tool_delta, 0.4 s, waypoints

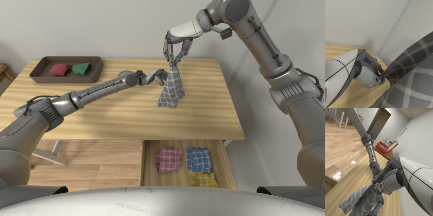R 39 331 432, -18 98 0, -98 -18 0, 0, tips 17 42 135, 26 54 136, 7 53 136, -11 52 131. L 54 526 498, 84 42 -34, -39 3 -92, 7, tips 17 -39 134, 25 -64 135, 7 -59 136, -11 -58 131. Base. Head 0 56. Camera 1520, 0 83 56, 100 0 0

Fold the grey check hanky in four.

R500500500t502516494i497489496m499494497r500501500 L500499501500500500493t501494500i500506500m500507499r500506500 B500500500
